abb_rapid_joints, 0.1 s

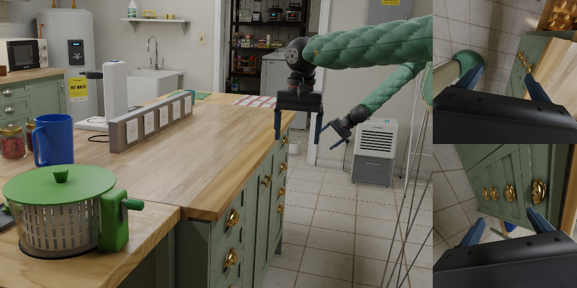R joints -10 79 -40 118 -10 -33 -1, 526 -507 819, 70 3 -71, 71 2 71, 90. L joints 74 95 -86 124 85 -80 -60, 509 574 1110, 0 -1 -100, 100 0 0, 90. Torso joints 856. Base. Camera 348 1647 1400, 32 -90 -28, -94 -34 2
T_ROB_R: MoveAbsJ [-10.3,79.0,-40.0,118.2,-10.2,-33.2,-1.4], vmax, fine, tool0;
T_ROB_R: g_MoveTo 89.6;
T_ROB_L: MoveAbsJ [74.2,95.2,-85.6,124.2,85.0,-79.6,-60.3], vmax, fine, tool0;
T_ROB_L: g_MoveTo 90.1;
Set_torso [856.5];
Set_base [0.0,0.0,0.0];

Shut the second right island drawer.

Stop;
